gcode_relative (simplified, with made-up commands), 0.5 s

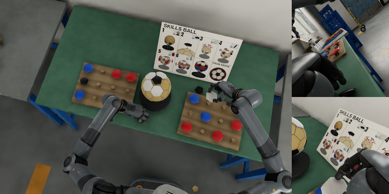R 614 -200 990, -15 39 -91, 93 37 0, 20, tips 16 22 123, 26 72 125, 6 45 64, -14 43 57. L 501 142 803, -2 -36 -93, 8 93 -36, 23, tips 17 -28 123, 25 -67 125, 6 -67 125, -13 -40 66. Base. Camera 103 66 2334, 32 4 -95, 13 -99 0

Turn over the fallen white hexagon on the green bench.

T1 G91 G1 X0.0 Y0.0 Z0.0 A0.0 B0.0 C0.0 S5.3
T2 G91 G1 X0.7 Y6.0 Z2.9 A0.0 B0.0 C0.0 S50.3
T2 M100 (thumb) 0.6 14.8 -0.8
T2 M100 (index) 0.6 -7.5 -0.2
T2 M100 (middle) 0.0 -8.0 -0.2
